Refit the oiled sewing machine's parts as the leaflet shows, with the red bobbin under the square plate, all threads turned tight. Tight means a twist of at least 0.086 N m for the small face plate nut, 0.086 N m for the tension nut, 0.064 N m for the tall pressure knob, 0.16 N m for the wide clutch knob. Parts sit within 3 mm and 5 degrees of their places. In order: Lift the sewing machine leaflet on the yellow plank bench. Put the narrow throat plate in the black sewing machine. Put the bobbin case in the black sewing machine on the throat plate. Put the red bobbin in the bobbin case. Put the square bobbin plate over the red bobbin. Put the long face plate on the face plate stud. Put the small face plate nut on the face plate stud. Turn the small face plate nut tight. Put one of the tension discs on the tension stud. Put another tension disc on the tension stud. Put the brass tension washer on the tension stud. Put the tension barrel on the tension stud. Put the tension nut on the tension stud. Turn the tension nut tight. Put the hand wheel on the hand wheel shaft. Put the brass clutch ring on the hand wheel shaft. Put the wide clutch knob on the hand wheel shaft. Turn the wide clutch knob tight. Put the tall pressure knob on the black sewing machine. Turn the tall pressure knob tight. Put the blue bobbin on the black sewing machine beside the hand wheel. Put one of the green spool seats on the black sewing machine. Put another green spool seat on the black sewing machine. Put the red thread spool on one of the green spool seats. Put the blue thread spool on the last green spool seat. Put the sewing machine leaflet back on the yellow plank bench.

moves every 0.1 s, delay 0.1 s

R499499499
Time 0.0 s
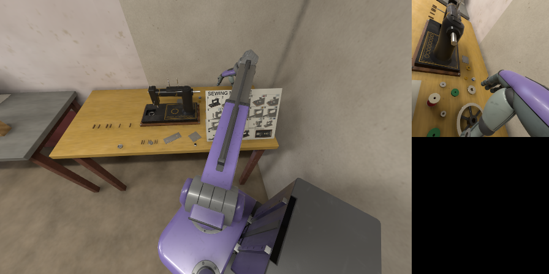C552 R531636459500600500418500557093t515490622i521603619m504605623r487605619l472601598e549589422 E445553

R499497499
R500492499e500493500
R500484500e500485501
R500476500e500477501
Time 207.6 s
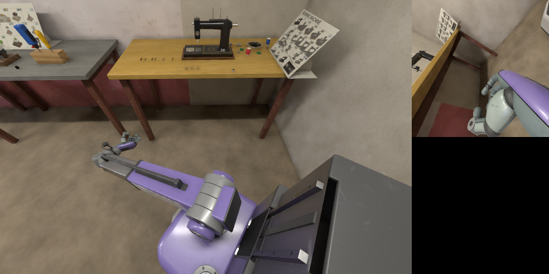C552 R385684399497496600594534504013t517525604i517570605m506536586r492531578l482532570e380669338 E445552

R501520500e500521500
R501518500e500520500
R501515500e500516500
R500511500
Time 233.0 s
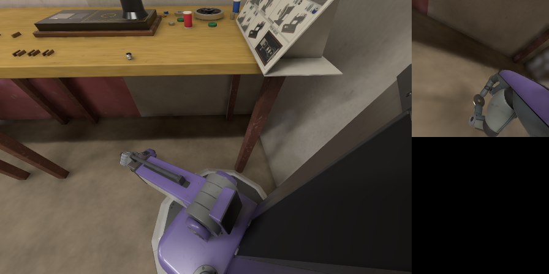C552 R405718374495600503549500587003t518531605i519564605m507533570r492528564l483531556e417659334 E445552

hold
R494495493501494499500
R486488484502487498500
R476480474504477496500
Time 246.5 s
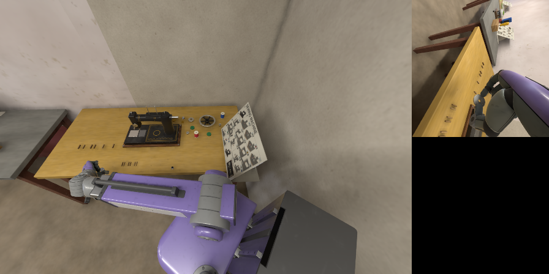C552 R367682340522574563404504529003t518531604i518565605m507533570r492528564l483531556e407637298 E445552

R523499563521482477500
R524500562521481477500t501507497i501493496
R524500563520481477500
R524500563519481477500
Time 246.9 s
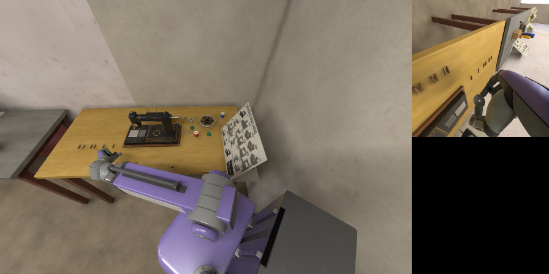C552 R376681365523546586405529509003t518531604i518565605m507533570r492528564l483531556e413641313 E445552

R522499562518483477500
R520499560517485479500
R517499555513488483500
R511499543508493490500
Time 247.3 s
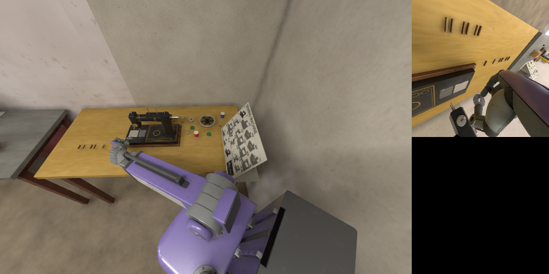C552 R384680390511518598418557499003t518531604i518565605m507533570r492528564l483531556e420646330 E445552

R505498531504497496500
R501499516501499499500
hold
hold
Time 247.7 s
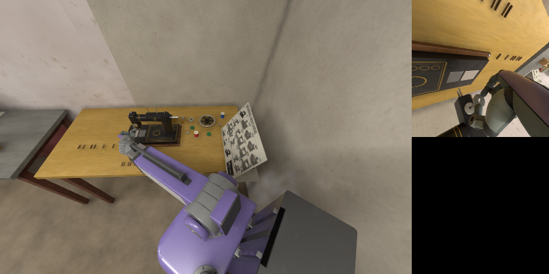C552 R386680403506511599424564498003t518531604i518565605m507533570r492528564l483531556e422647340 E445552

hold
R501499500
R501499501
R501499506
R501499511501499501500
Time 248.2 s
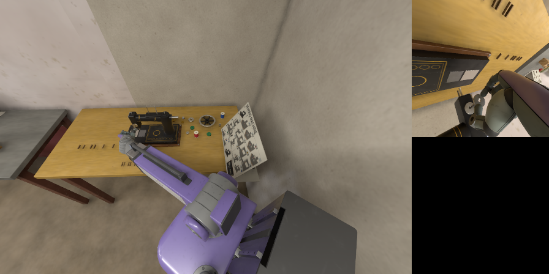C552 R386680403505511599424564497003t518531604i518565605m507533570r492528564l483531556e422647341 E445552

R500499512
R500499509
R500499505
hold
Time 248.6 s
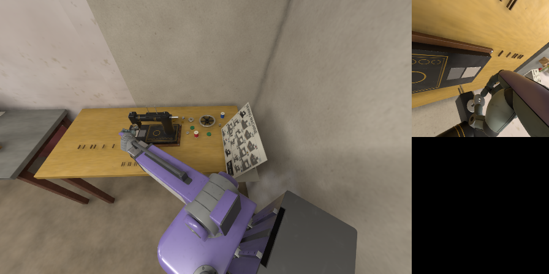C552 R386680408505510599423564497003t518531604i518565604m507533570r492528564l483531556e422648344 E445552

hold
hold
R501499509
R500499518
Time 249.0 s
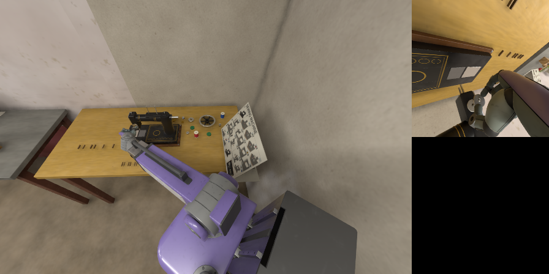C552 R386680408504510599423564497003t518531604i518565604m507533570r492528564l483531556e422648344 E445552

R500499521
R500499516
R501499509
hold
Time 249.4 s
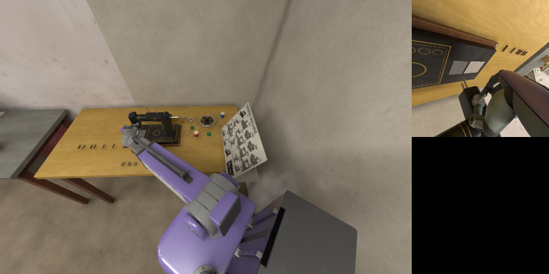C552 R386680415505510599423564497003t519531604i518565604m507533570r492528564l483531556e421648350 E445552

hold
Rt499505498i501495498
Rt500502499i501498499r500500499
Rt500499500i500501500r500500501
Rr499500500
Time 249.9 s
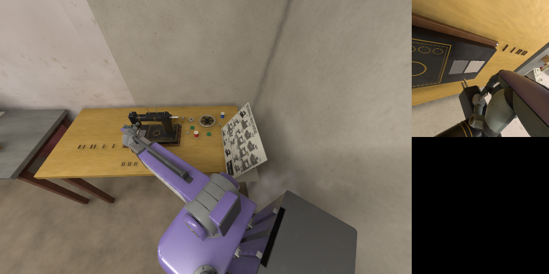C552 R386680415504510599423564497003t518531604i518565604m507533570r492528564l483531556e421648351 E445552

Rt500498500i499501500r500500499
Rt500498500i499502501r500500499
Rt500497500i499504501
Rt500496500i499506501
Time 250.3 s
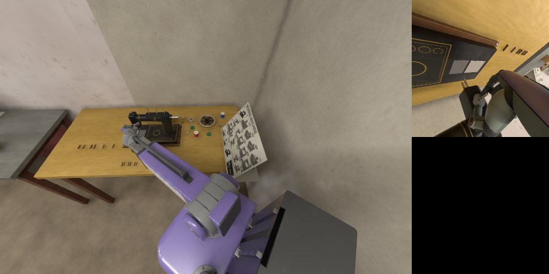C552 R386680415504510599423564497005t519529604i518566604m507533570r492528564l483531556e421648351 E445552

hold
Ri500501500m500500504r500500503l500500502
Rt499500500m500501510l499500505
Rt499500500m499502511r499502508l500500509
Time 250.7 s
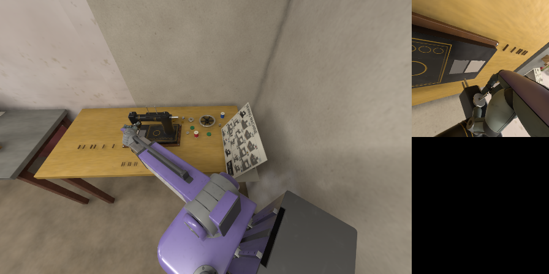C552 R386680415505510599423564497012t519525604i517571605m507533571r492528565l483531557e421648351 E445552

Rm499503510r499501506l500501510
Rm500501503
Rm500501503r500501503l500501502
Rm500501503r500501503l500501502
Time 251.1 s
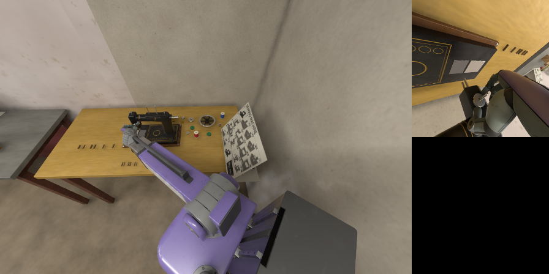C552 R386680415505510599423564497013t518525604i517570605m506535583r492530574l482532566e421648351 E445552

Rl500501502
Rm500501502r500501502
R501499494l500500502
R501499484
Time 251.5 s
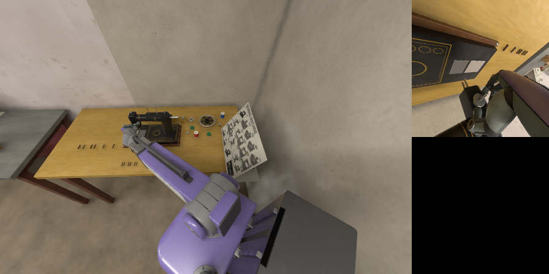C552 R386680415505510599423564497013t518525604i517570605m506536586r492531577l482533568e421648351 E445552

R501496475498501501500
R501489472495502502500l500500501
R502473481488506504500
R503453498479511506500
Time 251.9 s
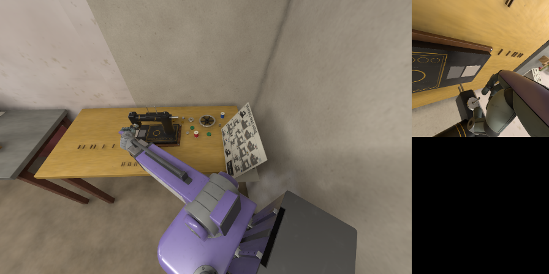C552 R386679407506513599422563496013t518525604i517570605m507536586r492531578l482532570e422646344 E445552

R506440516471514507500
R511438529468513507500
R519446541467513507500
R525460551467513507500
